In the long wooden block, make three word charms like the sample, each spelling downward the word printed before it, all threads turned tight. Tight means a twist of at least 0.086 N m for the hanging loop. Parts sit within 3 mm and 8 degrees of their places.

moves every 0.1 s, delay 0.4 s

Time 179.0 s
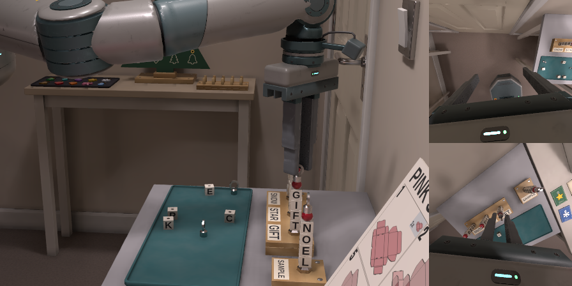C517 R534582483500600500435500424024e450526468 L520540612500600500508500400128e462484673

R499498501500489500500
hold
hold
R498498501500500500476
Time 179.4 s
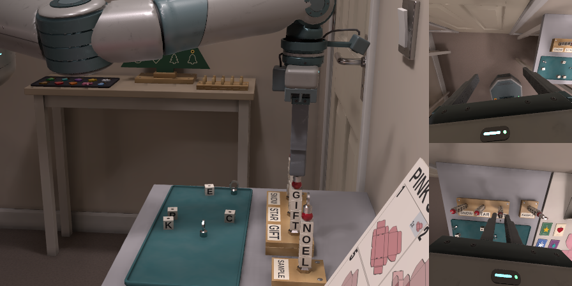C517 R534582483500600500487500401024e450525468 L521540612500600500508500400128e462484673

hold
hold
hold
hold
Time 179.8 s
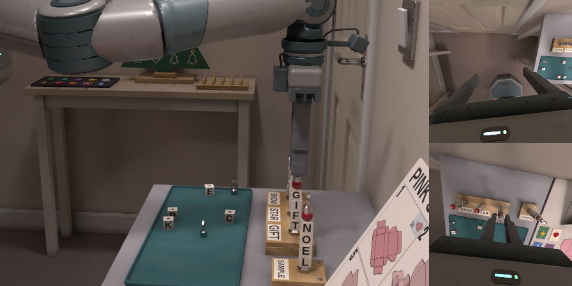C517 R534582483500600500493500400022e450525468 L521540612500600500508500400128e462484673

R499498501499514500500
R499498501499536500500
R499498501500557500500
R499498501500568500500
R499498501500571499500
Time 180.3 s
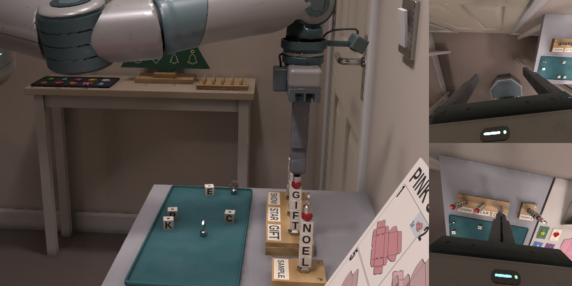C517 R534582483500600500493500400003e450525468 L521540612500600500508500400128e462484673

R498498501500572499500
R498498501500572499500
R499498501500573500500
R499498501500572500500
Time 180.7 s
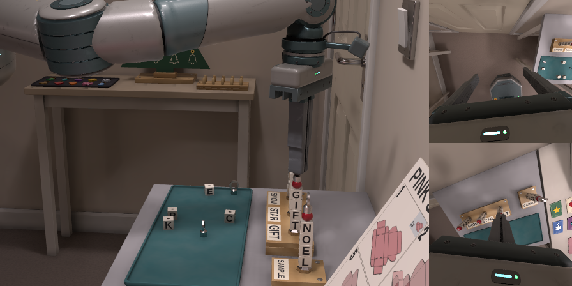C517 R534582482500600500437500422003e450525469 L521540612500600500508500400128e462484673

R499498501500572500500
R499498501500572500500
R499498501500573500500
R499499501500573500500
